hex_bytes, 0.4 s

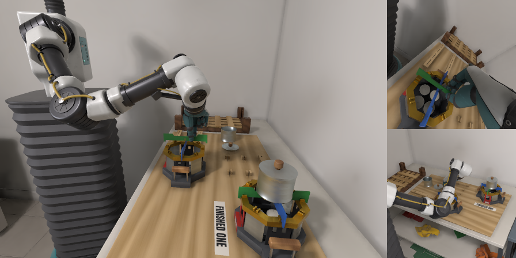R -3 250 602, 1 100 9, 9 -9 99, 0, tips 15 40 124, 23 53 125, 6 52 125, -10 43 55, -22 42 51. Base. Camera 391, 0 35 94, 100 -1 0

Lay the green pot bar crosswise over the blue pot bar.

8127FB8188028047F6FFF800800800800800800800800800800800800800800800800800800
